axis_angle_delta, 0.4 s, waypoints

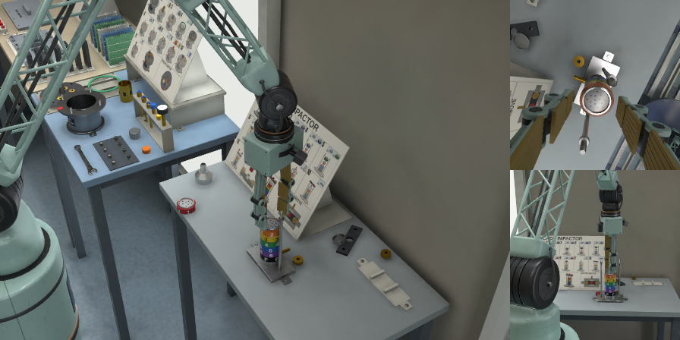R 628 -226 1025, 0 0 -100, -97 -26 0, 67. Camera 6 -1200 2047, 40 68 -61, 86 -51 0

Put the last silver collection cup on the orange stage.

position: 4.4 0.2 2.3; rotation: -0.15 0.18 -0.97 0.3
